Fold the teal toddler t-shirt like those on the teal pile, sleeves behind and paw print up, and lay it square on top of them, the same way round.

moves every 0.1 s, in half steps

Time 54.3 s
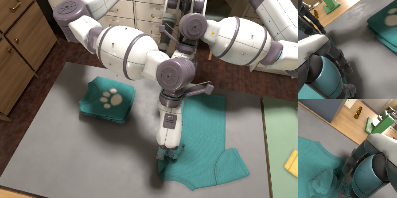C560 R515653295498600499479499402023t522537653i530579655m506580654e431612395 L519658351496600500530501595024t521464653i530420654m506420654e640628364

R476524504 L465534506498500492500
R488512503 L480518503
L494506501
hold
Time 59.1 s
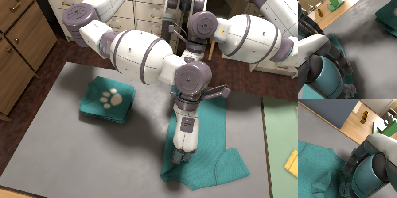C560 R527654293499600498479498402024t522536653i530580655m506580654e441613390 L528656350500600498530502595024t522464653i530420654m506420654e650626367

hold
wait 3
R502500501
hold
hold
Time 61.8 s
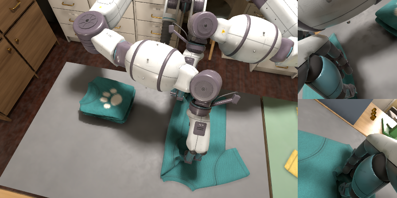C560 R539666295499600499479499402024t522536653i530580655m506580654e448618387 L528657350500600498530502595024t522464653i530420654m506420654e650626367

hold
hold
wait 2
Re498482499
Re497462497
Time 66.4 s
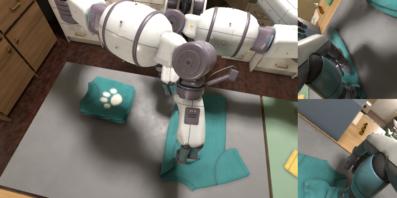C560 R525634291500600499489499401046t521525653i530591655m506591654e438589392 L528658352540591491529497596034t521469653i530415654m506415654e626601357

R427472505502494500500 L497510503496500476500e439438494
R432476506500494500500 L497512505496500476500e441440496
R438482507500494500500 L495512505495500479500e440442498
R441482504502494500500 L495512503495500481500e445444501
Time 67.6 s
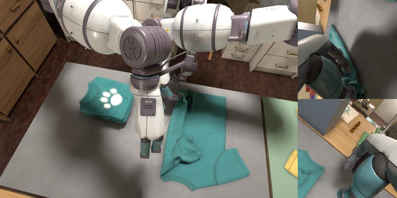C560 R502626293500600500496500400046t521525653i530591655m506591654e423588402 L528662353563577487527494596034t521469653i530415654m506415654e605580357

L512516497498500500500e499480504
L514518497e501484504
L514514497e499480506
Re501502498 L510512498500500500500e499480504
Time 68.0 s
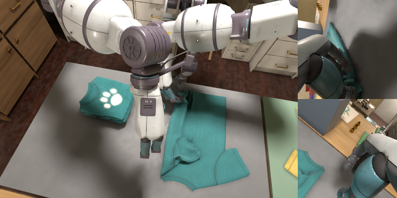C560 R502626293500600500496500400046t521525653i530591655m506591654e423588402 L530666352563577486527495596034t521469653i530415654m506415654e605576358

L506506499e499490502
hold
hold
hold
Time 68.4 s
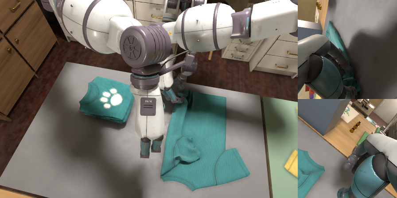C560 R502626293500600500496500400046t521525653i530591655m506591654e423587403 L531666352563577486527495596034t521469653i530415654m506415654e605575358

hold
hold
Lt500497500i500503500m500503500
Lt500495500i500504500m500504500
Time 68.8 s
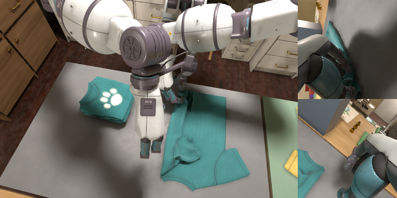C560 R502626293500600500496500400046t521525653i530591655m506591654e423587403 L531666352563577486527495596033t521468653i530415654m506416654e605574358

Li500504500m500504500
Lt500496500i500504500m500504500
Lt500497500i500504500m500504500
Lt500497500i500504500m500504500
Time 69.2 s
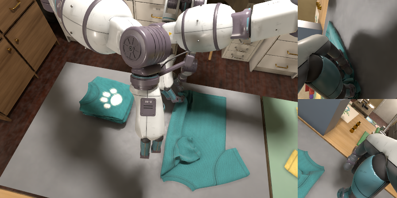C560 R502626293500600500496500400046t521525653i530591655m506591654e423587403 L531666352563577486527495596022t522463653i530421654m506421654e605574358

Lt500497500i500504500m500504500
Lt500497500i500504500m500504500
Lt500497500i500504500m500504500
Lt499497500i500505500m500505500
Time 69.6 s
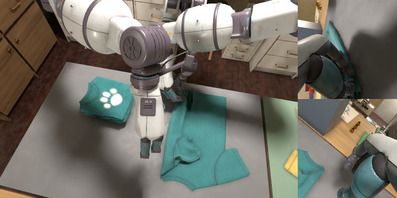C560 R502626293500600500496500400046t521525653i530591655m506591654e423587403 L531666352563577486527495596014t522460653i530426655m506426654e605574358

Lt499496500i500505500m500505500
Li500505500m500505500
Lt500496500i500505500m500505500
Lt500496500i500505500m500505500
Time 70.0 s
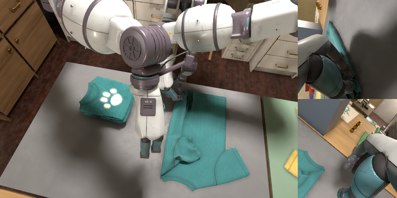C560 R502626293500600500496500400046t521525653i530591655m506591654e423587403 L531666352563577486527495596004t521456653i530432655m506432654e605574358

Lt500496500i500505500m500505500
Lt500496500i500506500m500505500
Lt500495500i500506499m500505500
Lt500494500
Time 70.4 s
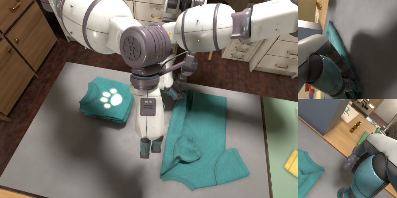C560 R502626293500600500496500400046t521525653i530591655m506591654e423587403 L531666352563577486527495596000t521454654i530435655m506436655e605574358

Lt500496499i499503499m500502499
Lt502483495i499512496m501506497
Lt503471488i498521491m501511494
Lt505462483i498526488m501513493
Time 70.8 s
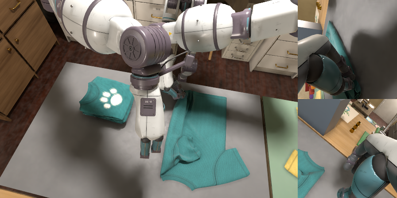C560 R502626293500600500496500400046t521525653i530591655m506591654e423587403 L531666352563577486527495596000t521452654i531437655m506439655e605574358

Lt505463483
hold
hold
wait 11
L494494501500500502500e497488503
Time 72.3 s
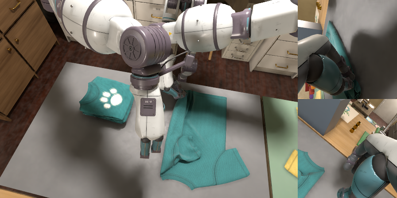C560 R502626293500600500496500400046t521525653i530591655m506591654e423587403 L531666352563577487527495596000t520451654i530437655m504440654e605574358

L488488501501502506500e496474507
L484486500502502508500e496466509
L482486500502500510500e498470509
L482488500502498510500
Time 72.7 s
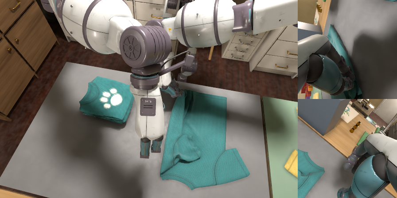C560 R502626293500600500496500400046t521525653i530591655m506591654e423587402 L527664352558580487528495596000t520451654i530437655m504440654e604569359

L482490500502500510500
L482494500503500512500
L482496500503500512500
L482498500503500512500
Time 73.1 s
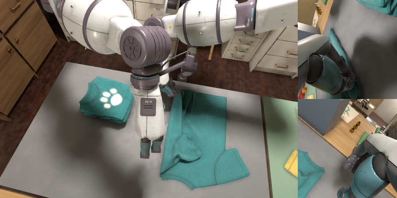C560 R502626293500600500496500400046t521525653i530591655m506591654e423588402 L523662352552585489529495596000t520451654i530437655m504440654e606569359

L479500499503500512500
L477502499503500514500
L480502501503500514500e508508498
L480502501503500514500e508508498
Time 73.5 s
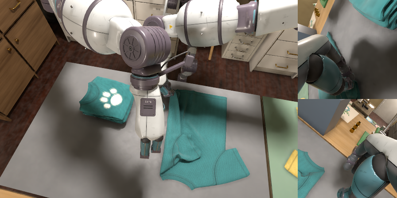C560 R502626293500600500496500400046t521525653i530591655m506591654e423587402 L518663352544589491529496596000t520451654i530437655m504440654e607571359

L478502501501500514500e510506498
L480506503501500514500
L480504503503500514500
L482504502503500514500e513526495
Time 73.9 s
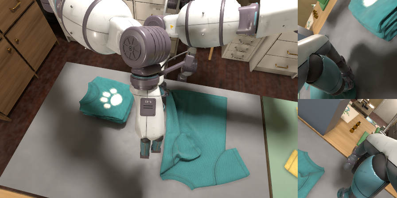C560 R502626293500600500496500400046t521525653i530591655m506591654e423587402 L514664353536593492529497596000t520451654i530437655m504440654e608573358

L484506502503500514500e521534493
L486508503503500514500e519534493
L486508503503500514500e514522497
L490502500e508506498
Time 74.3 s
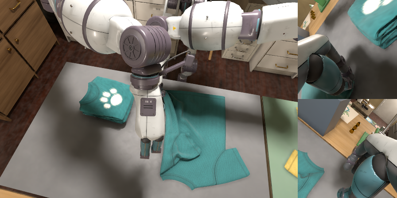C560 R502626293500600500496500400046t521525653i530591655m506591654e423587403 L510665353526596495530498596000t520451654i530437655m504441654e612579357

hold
hold
hold
L506498501503500514500
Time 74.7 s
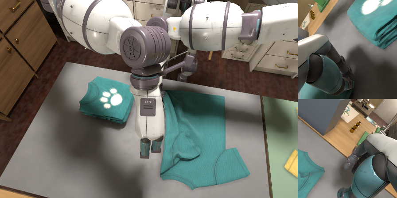C560 R502626293500600500496500400046t521525653i530591655m506591654e423587403 L509666353525597495530498595000t520451654i530437655m504441654e612580357

L513494501505500528500
L521494501506500535500
L521494501508500535500
L518496500508500535500e591534519
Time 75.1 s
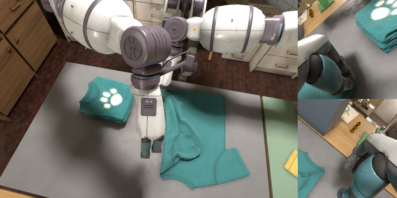C560 R502626293500600500496500400046t521525653i530591655m506591654e423587403 L512664354501600500530500595000t520451654i530437655m504440654e629586359

L518496500508500535500e590536524
L520496499508500535500e597544528
L522498499509500537500e592548533
L524496498507500539500e596546541
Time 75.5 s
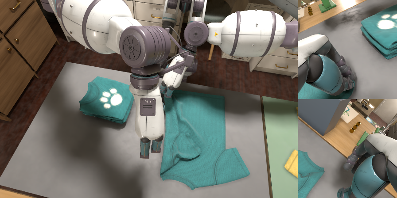C560 R502626293500600500496500400046t521525653i530591655m506591654e423587403 L515663354476597505530502595000t520451654i530437655m504440654e648594364

L525498500507500539500
L525498502509500539500
L525500500509500539500
L525502500509500539500
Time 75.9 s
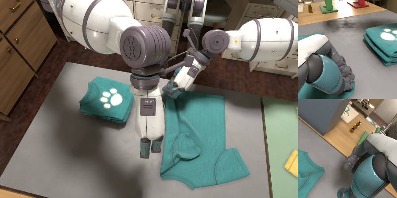C560 R502626293500600500496500400046t521525653i530591655m506591654e423587403 L519663354451586511529505596000t520451654i530437655m504440654e667605374

L525502500509500539500e573548557
L525504500509498537500e569542556
L524504498506498535500
L524506498506500534500
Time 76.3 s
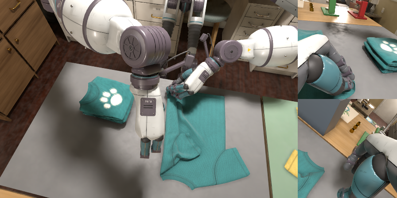C560 R502626293500600500496500400046t521525653i530591655m506591654e423587403 L523662354430570514527507596000t520451653i530437655m504440654e681614385

L524508498508500533500
L524508498507500531500
L524510498507500529500
L524510498506500525500
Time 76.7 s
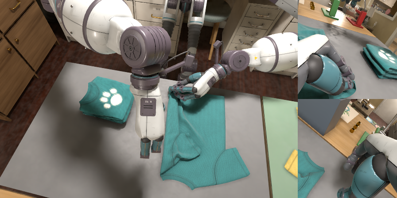C560 R502626293500600500496500400046t521525653i530591655m506591654e423587403 L527663354419556518526507596000t520451653i530437655m504440654e689623396

L522510499505500521500
L520508499505500519500
L520508497504498516500
L520508497503498514500
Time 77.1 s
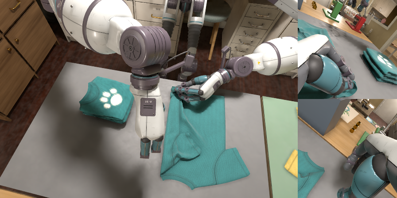C560 R502626293500600500496500400046t521525653i530591655m506591654e423587403 L532664354412543519525508597000t520451653i530437655m504440654e694630403

L518508498501500512500
L518508498500500508500
L516506498501500506500
L510504500
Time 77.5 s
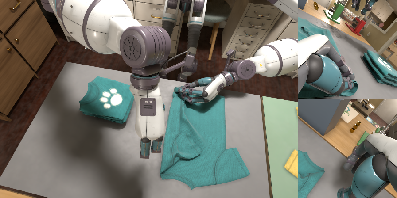C560 R502626293500600500496500400046t521525653i530591655m506591654e423587403 L535665354410538519524508597000t520451653i530437655m504440654e697634408

hold
hold
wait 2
L506500499t505469486i498521490m502507495
L510500498t503487494i499504497m501495498
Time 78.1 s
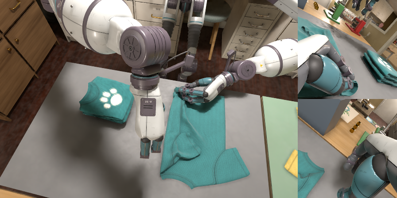C560 R502626293500600500496500400046t521525653i530591655m506591654e423587403 L536666354409538520524508597000t520451653i530438655m504440654e697634409

L512500497500500502500t501509499i499486500m501482501
L510500500t501517500i499480500m501483500
L510500500t502520501i500481499m502482501
L510500500t500512501i500489500
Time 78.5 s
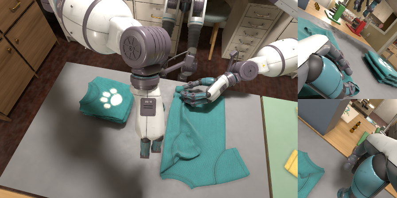C560 R502626293500600500496500400046t521525653i530591655m506591654e423587403 L538666354409537520524508597024t521464653i530419655m505422654e698633411

L510500500t500504500i500497500m500495501
L510500500t500499500
L510498498t500499500i500501500
L512498497
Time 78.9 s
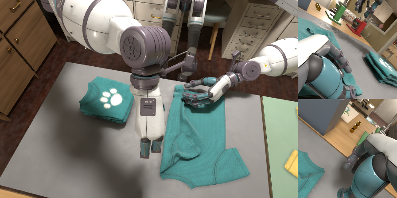C560 R502626293500600500496500400046t521525653i530591655m506591654e423587403 L540666353409537520524508597031t521468653i530416655m506416655e700632412

L516496496500500498500
L519494495499500496500
L523490494499500494500
L527488493498500492500
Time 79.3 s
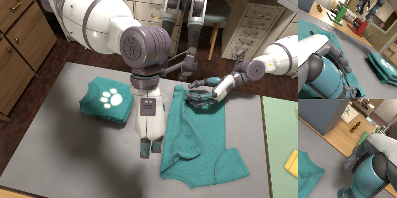C560 R502626293500600500496500400046t521525653i530591655m506591654e423587403 L544665352410539519524508597031t521468653i530416655m505416655e702627413

L531484493498500490500
L533482492500500490500
L531482493500500490500
L527482493497500488500
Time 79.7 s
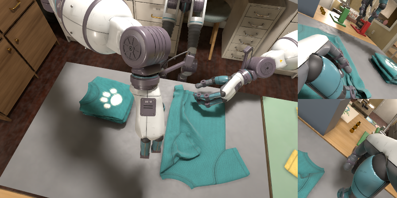C560 R502626293500600500496500400046t521525653i530591655m506591654e423587402 L551661351413545518524508597031t521468653i530416655m505416655e705615415

L525482494497502486500e508448506
L523482494497502486500e506454507
L521482495497500486500
L523476492496500484500
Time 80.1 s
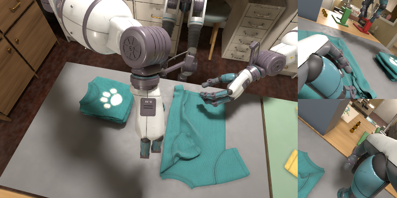C560 R502626293500600500496500400046t521525653i530591655m506591654e423587402 L557657349417553517525508596031t521468653i530416655m505417655e706605417

L526470490497500478500e504454509
L530464487495500472500e508466515
L532460488494500468500e507474513
L534456488492502465500
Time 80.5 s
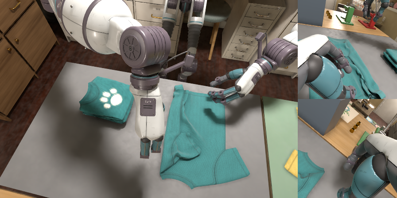C560 R502626293500600500496500400046t521525653i530591655m506591654e423587403 L564651347428568515526506596031t521468653i530416655m505417655e708598420

L535454490491502463500
L529462491494500468500e500490500
L515478494
hold
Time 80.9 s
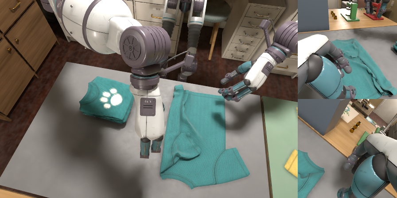C560 R502626293500600500496500400046t521525653i530591655m506591654e423587403 L570644345443581512528505596031t521468653i530416655m505417655e708595421

hold
hold
R506502525t500504500i500496500m500497500 L524492482497502495500t500501500i500499500m500499500
R512504551t500506500i500495500m500496500 L549486464496502491500
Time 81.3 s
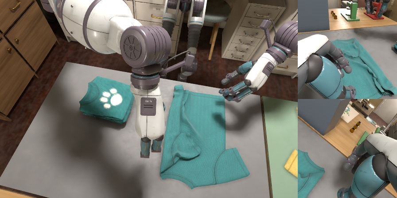C560 R502626295500600500496500400045t521526653i530590655m506591654e422587403 L572644343445582512528505596031t521468653i530416655m505416655e709595422

R515504564t500506500i500495500m500496500 L559482455496500493500
R515504564i500496500m500496500 L555486456496498493500
R512508561t500506499i500496499m500499500 L550490453498498492500
R514510560t500501500i500499500 L544494450498498492500
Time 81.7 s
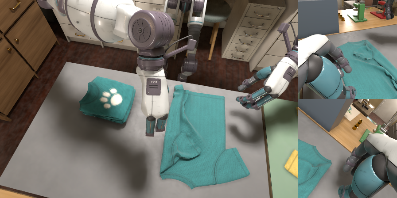C560 R505627308500600499496499400033t522532653i530584655m506586654e417588408 L584641334449586510528506596033t521468653i530415655m505416655e710596425

R512510561m500499500 L535496450496498493500
R514510560m500498500 L525496451496496493500e493486487
R514510560 L516498453498496492500
R518510559502500501500 L507498451498496492500
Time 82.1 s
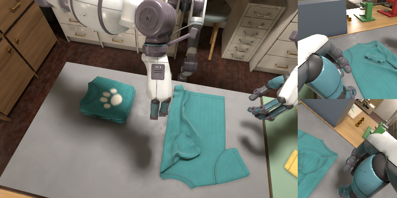C560 R508629319500600499496499400032t521532653i530584655m506585654e412588412 L590640325453588507526506596033t521468653i530415655m505416655e708593421

R529512561503502503500e504490499 L502506446497494495500
R544514562502502508500e516482488 L501510442497494495500
R558516560501502512500 L498514441499492494500
R567518558501502514500 L495514437499490494500
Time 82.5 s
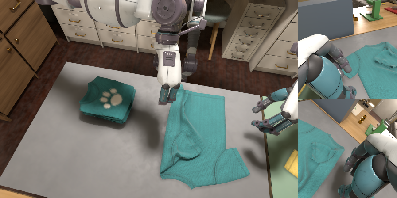C560 R516632334495600499495499400032t521532653i530584655m506584654e415586410 L590642312457590505523506597033t521468653i530415655m505416655e704591413

R572518551500502516500 L493518436497490495500
R574520544500502516500 L492520440497490495500e469484458
R576522535500502518500 L493520444497490497500
R574524527500504518500e591476441 L492520448495490497500
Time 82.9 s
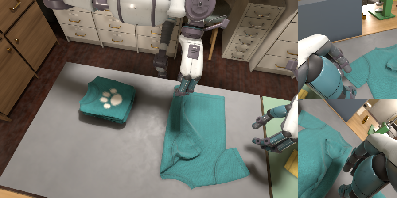C560 R531637344483599499493498400032t521532653i530584655m506584654e429583399 L589646298459591501516506599033t521468653i530415655m505416655e697588404

R578524516500506518500 L489524455496492499500
R582526509501506520500e619458447 L486526460494492499500
R589532503501506522500e636452449 L482528461492492500500
R595532500499508523500e652444457 L481530463492492500500
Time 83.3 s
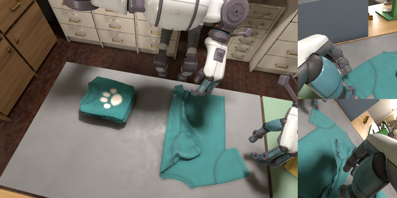C560 R545642346471596500490497401032t521532653i530584655m506584654e454575387 L586650290460592496511509599033t521468653i530415655m505416655e692588398

R594532496497508523500e659444468 L478526466492494502500
R587538496498508525500 L481536474494494501500
R578532492497506521500e628514476 L485524479494494501500
R566536492498504517500e597556475 L490524486496496501500
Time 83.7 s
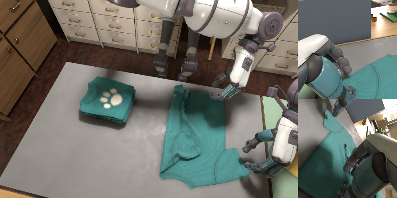C560 R564649346454589502484494401032t521532653i530584655m506584654e485570381 L582656283460591491507513599033t521468653i530415655m505416655e688590392

R550534494497504515500e573572476 L494516493
R540534495497502513500e555572483 L498514499
R534530494496502511500e551564488 L500508500
R530532497498502511500e548550493 L500512502
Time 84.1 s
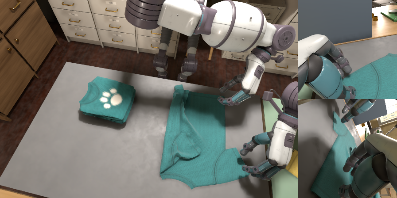C560 R574656344445583502482491402032t521532653i530584655m506584654e498584377 L581660282460591489506514599033t521468653i530415655m505416655e687591391

R524530496498502509500e543524498 L500508500
R518528496498500507500 L500506500
R508518498497500505500
hold
